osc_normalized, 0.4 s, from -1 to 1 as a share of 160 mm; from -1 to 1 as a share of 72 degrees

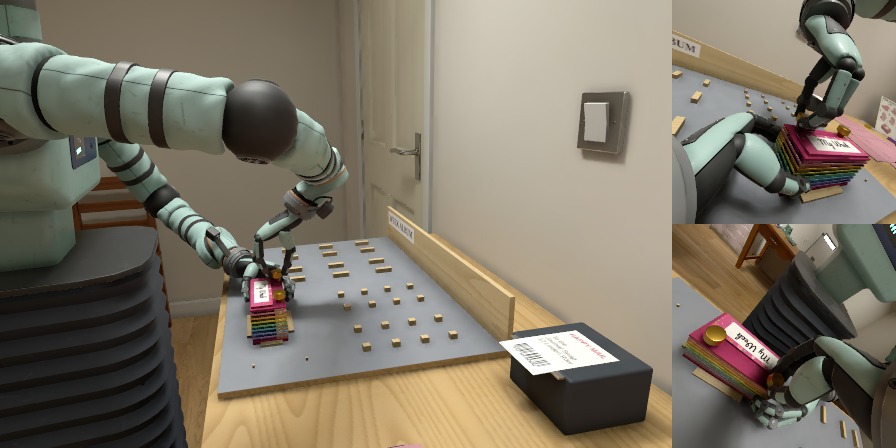R 380 -84 95, 1 0 -100, -97 25 -1, 13, tips 12 25 104, 21 51 105, 5 50 105. L 363 -72 45, -11 -93 -34, -99 11 1, 58, tips 13 -4 104, 18 -74 105, 3 -74 105. Base. Camera 271 -861 392, 27 92 -27, 96 -29 -4

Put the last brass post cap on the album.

[0.002, 0.002, -0.001, -0.002, 0.000, -0.616, 0.99, 0.000, 0.000, 0.000, 0.000, 0.000, 0.000, 0.000, 0.000, 0.000, -0.001, -0.004, 0.000, 0.000, 0.000, 0.000, -0.42, 0.000, 0.000, 0.000, 0.000, 0.000, 0.000, 0.000, 0.000, 0.000, 0.000, 0.000, 0.000]
